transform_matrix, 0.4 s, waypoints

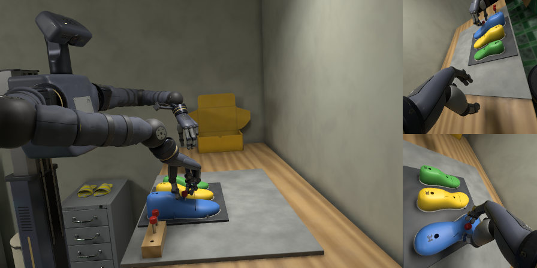R 478 -195 88, 0 0 -100, 64 77 0, 30, tips 14 22 125, 24 68 125, 6 67 125, -10 41 63, -22 40 57. L 434 235 137, 0 0 -100, -58 82 0, 55, tips 15 -12 124, 23 -82 125, 6 -82 126, -10 -40 66, -21 -39 60. Camera 608 -1006 402, -8 98 -17, 100 7 -6
right matrix: -0.769 0.639 -0.002 0.478 0.639 0.769 0.005 -0.195 0.004 0.003 -1.000 0.088; gripper: 0.030; thumb: 0.014 0.022 0.125; index: 0.024 0.068 0.125; middle: 0.006 0.067 0.125; ring: -0.010 0.041 0.063; little: -0.022 0.040 0.057
left matrix: -0.816 -0.579 -0.003 0.434 -0.579 0.816 0.001 0.235 0.002 0.003 -1.000 0.137; gripper: 0.055; thumb: 0.015 -0.012 0.124; index: 0.023 -0.082 0.125; middle: 0.006 -0.082 0.126; ring: -0.010 -0.040 0.066; little: -0.021 -0.039 0.060

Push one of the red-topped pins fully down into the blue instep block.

right matrix: -0.769 0.640 -0.001 0.477 0.640 0.769 0.005 -0.195 0.005 0.003 -1.000 0.096; gripper: 0.029; thumb: 0.015 0.024 0.125; index: 0.023 0.068 0.125; middle: 0.006 0.068 0.125; ring: -0.010 0.041 0.065; little: -0.021 0.040 0.059
left matrix: -0.816 -0.579 -0.003 0.434 -0.579 0.816 0.001 0.235 0.002 0.003 -1.000 0.138
